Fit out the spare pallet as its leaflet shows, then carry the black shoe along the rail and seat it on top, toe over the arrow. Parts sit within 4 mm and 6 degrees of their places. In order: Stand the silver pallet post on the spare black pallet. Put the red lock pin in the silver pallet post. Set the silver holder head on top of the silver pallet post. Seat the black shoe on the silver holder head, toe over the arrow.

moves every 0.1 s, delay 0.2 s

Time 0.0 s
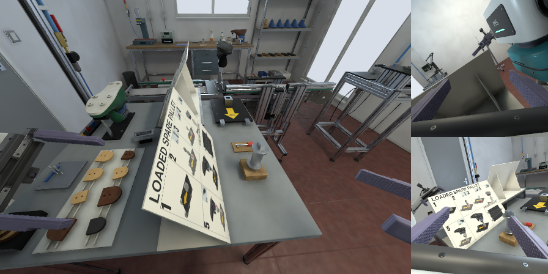C541 R566555276422507562560534572128e586602190 L446555283600507495492540409128e380590223 E495541

hold
B500500494
B500500479
B500500464
L501500500 B500500458
B500500465
B500500481
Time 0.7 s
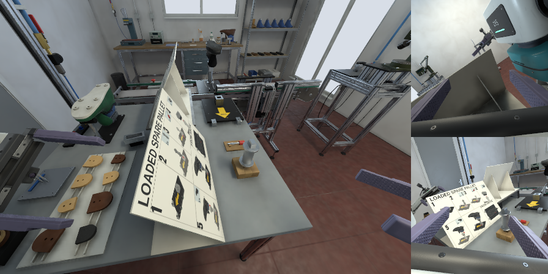C541 R566555276422507562560534572128e586602190 L446555283600507495492540409128e380590223 E495541

L499500500
hold
hold
hold
R497500509501500499500 L497503507498498503494
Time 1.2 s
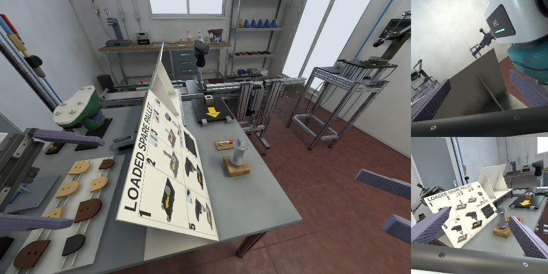C541 R566555276422507562560534572128e586602190 L446555283600507495492540409128e380590223 E495541

R493499520502499498500 L492507516495496506482
R488499532503498496500 L488511524493494509500
R485499542503498495500 L486515530491493512470
R483499547504498495500 L484516532490492513500
R483499548504498495500 L483516533490492514489
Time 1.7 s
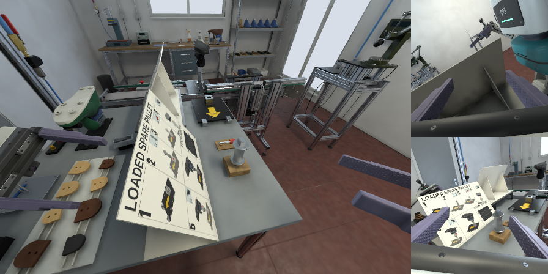C541 R561555289420509559559528575128e595602200 L441560293598520501495530405098e375583227 E495541

R483498548505499494500 L483516533491492514500
R484499548505499494500 L482516533491491514490
R484498548504499494500 L482516533491491514500
R483496549504499494500 L482516533491491514493
R483493548503500494500 L481517534492491514500
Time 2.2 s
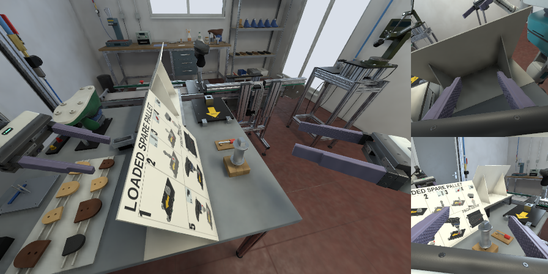C541 R551554316418513556558516580128e612596222 L432569311588546509504511401077e370571238 E495541

R482489545502501493500 L480517535493492514494
R483484538501503492500 L482515532494493514500
R485480532500504491500e524448536 L483514529495493513500
R488476523498505491500e522442529 L484513527496494512500
R493474512496507492500e511455526 L485512526496494512500
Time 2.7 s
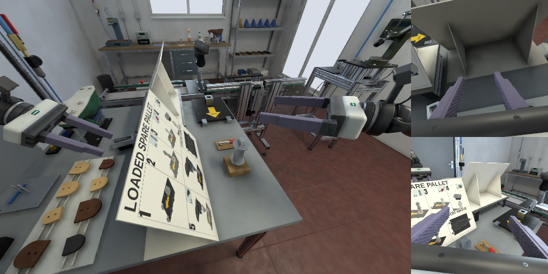C541 R541547338422524558560505580128e626575247 L421577329572568512517500401064e374564253 E495541

R496472504495508493500e501470527 L485512526497495511500
R496470498495508493500 L484512527497495511497
R497467493494508493500 L483513529497495513497
R498466488493509493500 L482514530497495514500
R499465486493510492500 L481515532497494515500
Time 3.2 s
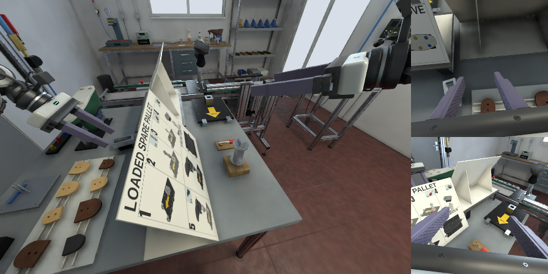C541 R538531340435540564571502570128e626555263 L413584344554583513526498404064e381558267 E495541

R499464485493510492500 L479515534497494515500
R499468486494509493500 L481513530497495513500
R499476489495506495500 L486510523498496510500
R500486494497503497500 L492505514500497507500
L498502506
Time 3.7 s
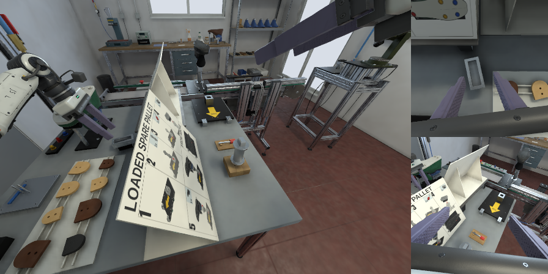C541 R538514333453556568582500557128e615536281 L403591360532594510535498407061e394547281 E495541

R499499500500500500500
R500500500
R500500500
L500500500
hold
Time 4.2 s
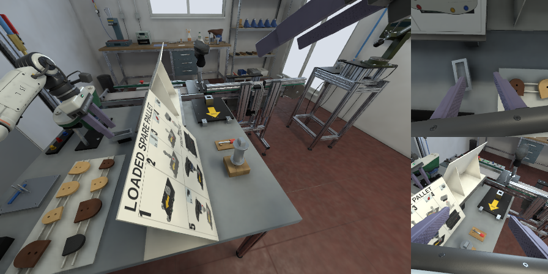C541 R538513332454557568583500556128e614534282 L402592362529595511537500407061e394547282 E495541

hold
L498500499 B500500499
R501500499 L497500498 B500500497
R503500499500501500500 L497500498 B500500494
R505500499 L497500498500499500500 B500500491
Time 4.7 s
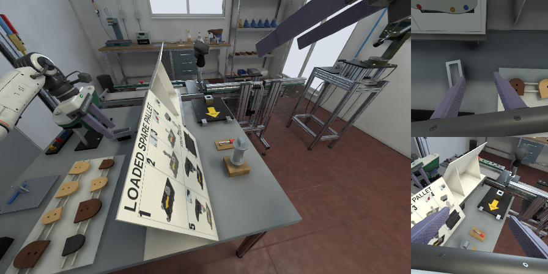C541 R538513332454557568583500556128e614534282 L401592361529595511537500407061e394547282 E495541

R505500498500501500500 L495500496 B500500488
R505500498500501500500 L492500494500498500500 B500500486
R504500499500501500500 L489500493500498500500 B500500485
R504500499500501500500 L487500491500497500500 B500500483
R504500499500501500500 L486500489500497500500 B500500481
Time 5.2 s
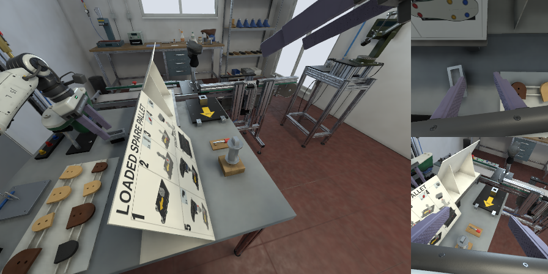C541 R540513331456557569584500554128e616534280 L398592359528595512539500408061e390548279 E495541

R503500499500501500500 L485500488500497500500 B500500480
R503500499 L483500487499497500500 B500500479
L481500486499496500500 B500500478
R502500499500501500500 L481500485500496500500 B500500477
L481500483500496500500 B500500477
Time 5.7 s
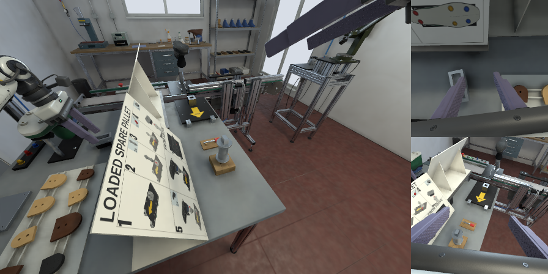C541 R542513331456557570585500553128e617534279 L388592352527595514545500411061e383550272 E495541

R501500500 L480500483500496500500 B500500478
L480500482500496500500 B500500478
R499500500 L481500482500496499500 B500500479
R499500500 L482500482500496499500 B500500480
R498500501 L482500483500496500500 B500500481
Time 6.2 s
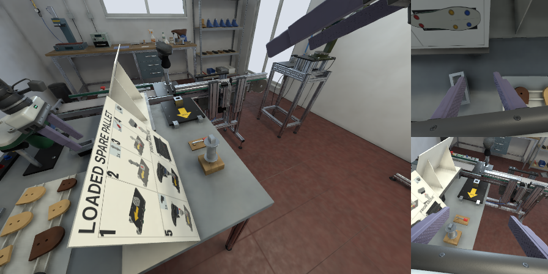C541 R543513331457557570585500552128e617534279 L377592342526595516552500415061e375552262 E495541

R498500501500499500500 L483501483499496500500 B500500483
R497500501 L484500484499497500500 B500500485
R496500501500499500500 L486500485500497500500 B500500487
R496500501 L488500487500497500500 B500500489
R496500501500499500500 L489500488500497500500 B500500492
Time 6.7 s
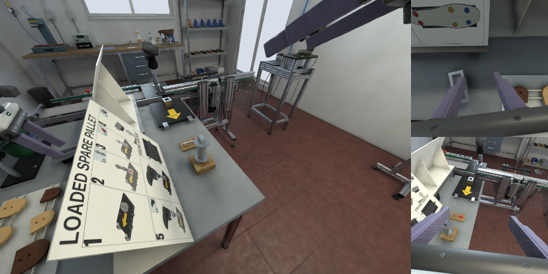C541 R541513331456557569584500554128e616534280 L368592333525595518558500419061e370552252 E495541

R496500502 L492500490 B500500494
R496500502500499500500 L493500492500499500500
R495500502 L494500494500499500500
R495500501500499500500 L496500495500499500500
L498500497
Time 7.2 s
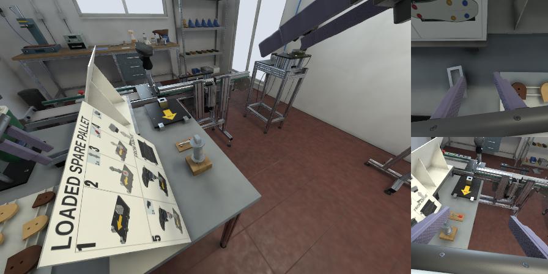C541 R539513332455557569584500555128e615534281 L364592328524595519561500421061e367551247 E495541

R499500500 L499500499
L499500499
hold
hold
hold
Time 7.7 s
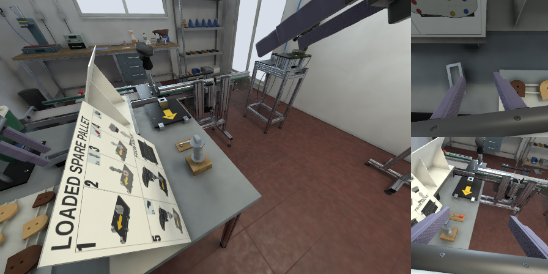C541 R538513332454557568583500555128e614534282 L363592327524595519561500421061e367551246 E495541

L495499507499499501500
L488499515499498502500
L483499524498497502500
L479501528497497503500
L485510524497498504500
L492522515499498503500
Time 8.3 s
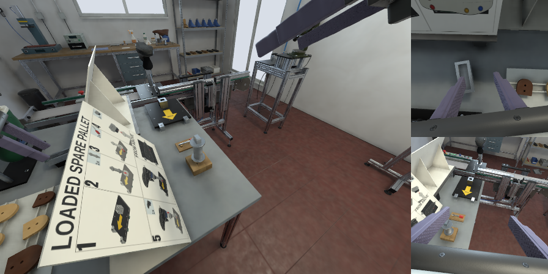C541 R538513332455557568583500555128e614534282 L357592335522596517564499423061e374547261 E495541

L497526508
L499524504
L501520503500500501500
L502517502
L502515501
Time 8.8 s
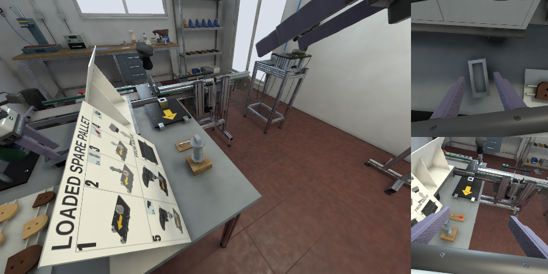C541 R538513332455557568583500555128e614534282 L354603341519597516565500424061e377550265 E495541

L501513501
L500508501
hold
hold
L501500500500500500460
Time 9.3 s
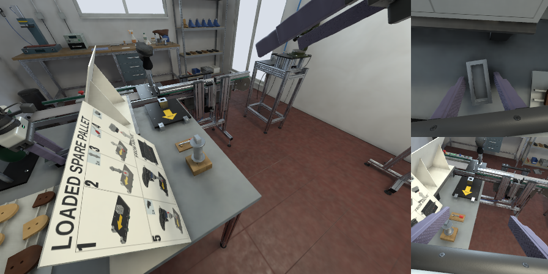C541 R538513332454557568583500555128e614534282 L355609342518597516565500424061e378552265 E495541

L500500500500500500460
L500500500500500500460
L500499500500500500460
L500500500500500500490
L500500500500500500490
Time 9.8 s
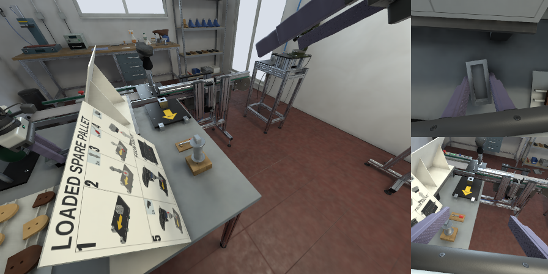C541 R538513332454557568583500555128e614534282 L355609342518597516565500424040e378552265 E495541

L500500500500500500490
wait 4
L500490500
L499479499
L498468498
L498462497
L500459496501499499500
L504459496502498499500
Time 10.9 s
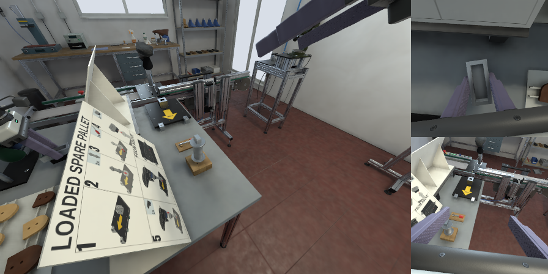C541 R538513332455557568583500555128e614534282 L354599341518597516565500424040e377546265 E495541

L516459495505496497500
L528459493508493495500
L534461490509492494500
L536461490509492493500
L536460491509492492500
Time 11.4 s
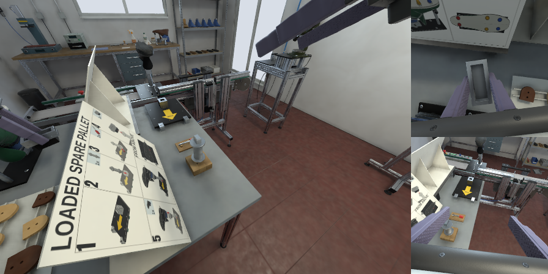C541 R538513332454557568583500555128e614534282 L363577338521594526572504430040e370546254 E495541

L536460492509492493500e493502483
L536460492509492493500e494500484
L536460492509492493500e495498486
L535459492510492493500
L535460492510492493500
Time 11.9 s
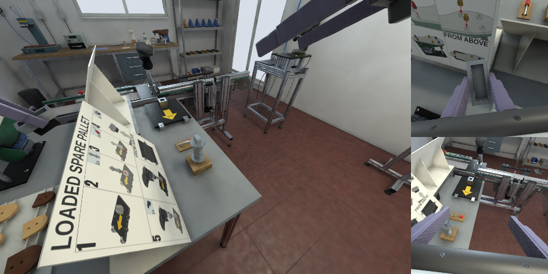C541 R538513332454557568583500555128e614534282 L382555333525585546582506444040e365546243 E495541

L535459492510492493500
L535458492509492493500
L534459492509492493500
L534460492510492494500
L533461491510492494500
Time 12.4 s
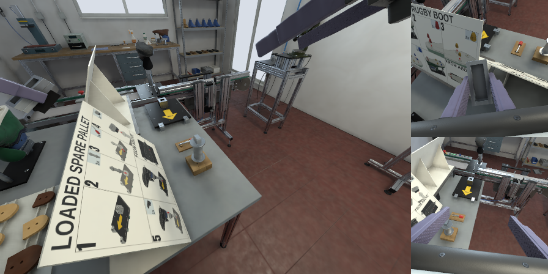C541 R538513332455557568583500555128e614534282 L401533328526572564591504459040e365543242 E495541

L531462492509493494500
L524471494507495495500
L516481496504496497500
L508490498502498498500
hold
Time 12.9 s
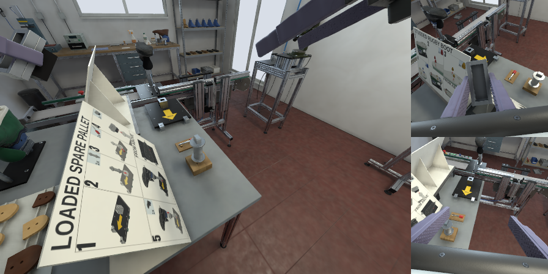C541 R538513332455557568583500555128e614534282 L417515324522559578596501472040e368538250 E495541

hold
hold
L500499500
R500495500e500495500 L500494500e500494500
R500487500e500487500 L500486500e500486499
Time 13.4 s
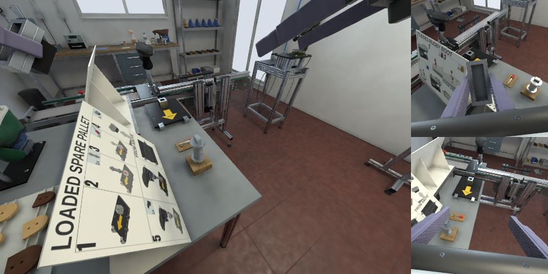C541 R538513332454557568583500555128e614534282 L418513324522558579596500473040e368537251 E495541

R500479499e499480501 L500479499e501481502
R500475499e498477502 L500475499e502478503
R500478500e499479501 L500477500e501479502
R500482501e500481500 L500480500e500481500
R500482500e501482499 L500482500e499481499
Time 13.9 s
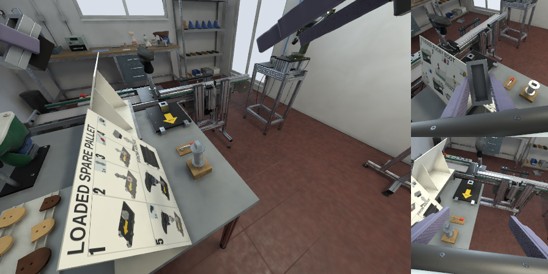C541 R538511332454557568583500555128e614533282 L418511324522558579596500473040e369536252 E495541

R501486500e502485498 L500486499e497485496
Re503493498 Le498493495
hold
hold
hold
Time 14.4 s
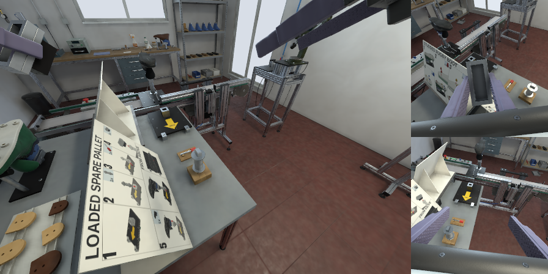C541 R538513332455557568583500555128e614534282 L418514324522558579596500473040e368538251 E495541

hold
B500500499
B497500494
B493500485
B489500474
R501499498 L501498499 B485501464
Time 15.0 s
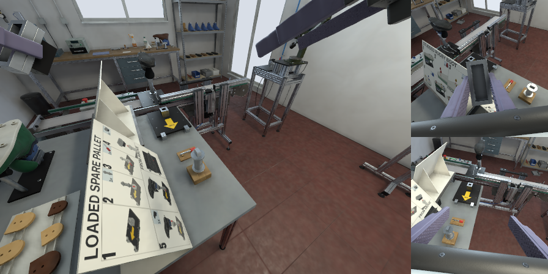C542 R538513332455557568583500555128e615534280 L418513324522558579596500473040e368538251 E495541

B481501454
R501499499 L501499500 B478501446
B475501439
B472502434
R500500499 B470502429
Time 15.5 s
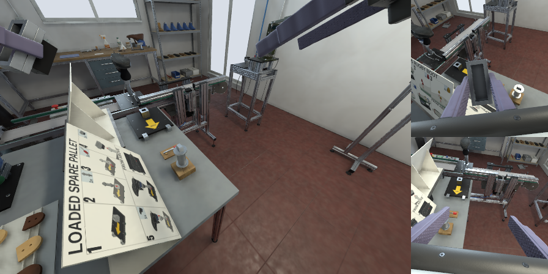C541 R538513332455557568583500555128e615534282 L418513324522558579596500473040e368537251 E495541

L500499499501500500500 B469502425
R501500499 B468502423
B467502422
B468502423
B469503425
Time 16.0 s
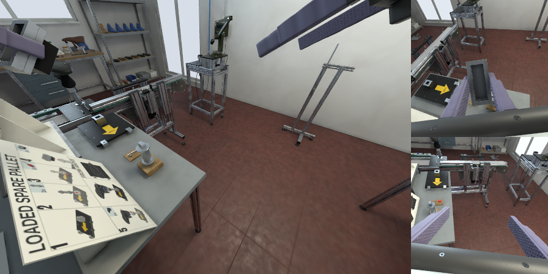C541 R539513332454557568583500555128e617534276 L419513324522557579596500473040e369538253 E495541

B470502429
B472502434
L500498499 B475501440
R499500501 B478501447
L499500500 B482501455
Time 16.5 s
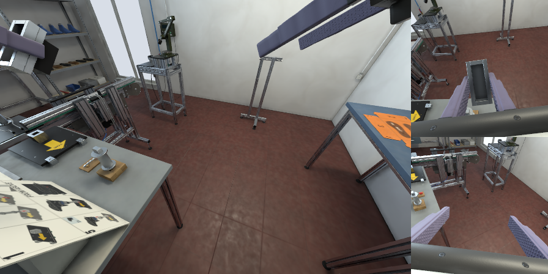C541 R539513332454557568583500555128e616534278 L419513324522557579596500473040e369538253 E495541

B486501464
R499500500 B489500474
R499500500 L499499500 B493500485
R499500500 L499499499
B504500498
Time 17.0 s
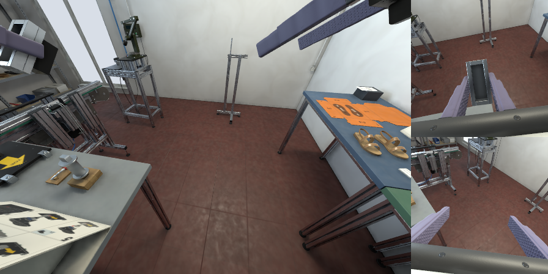C541 R538513332454557568583500555128e615534281 L418513324522557579596500473040e368538251 E495541

B509500497
B515500495
B521500493
B526500490
B531499488
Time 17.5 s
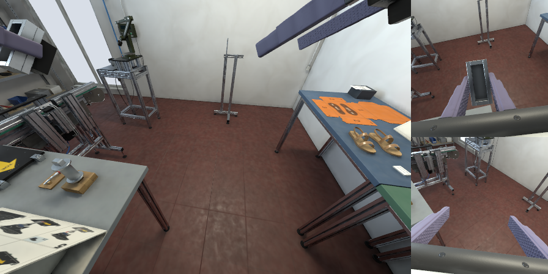C541 R538513332455557568583500555128e614534283 L418513324522557579596500473040e368538253 E495541

B537499487
B542499486
B546500484
B550500482
B555499480
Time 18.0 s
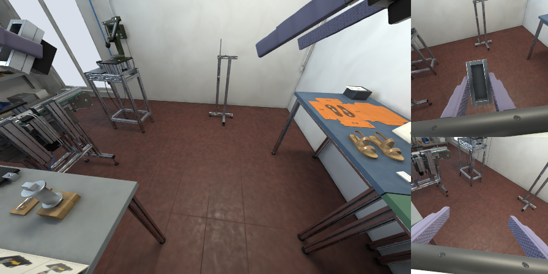C541 R538513332455557568583500555128e614534282 L418513324522557579596500473040e368538251 E495541

B559498479
B562498478
B564499477
B566499476
B569499476
